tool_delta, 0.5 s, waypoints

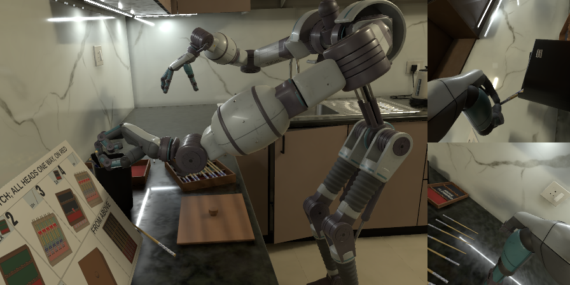R -164 217 1690, 0 100 0, -98 0 -18, 119, tips 21 -14 152, 30 130 154, 6 130 154. L -313 278 876, -89 30 -34, 45 68 -58, 0, tips 24 -48 133, 27 -69 135, 9 -55 83. Base. Camera 1284, -1 28 96, 100 4 0

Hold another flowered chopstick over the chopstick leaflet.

R500499501i500500500m500500500 L444502491483496498500t500499500i501501499m500500502 B500500500
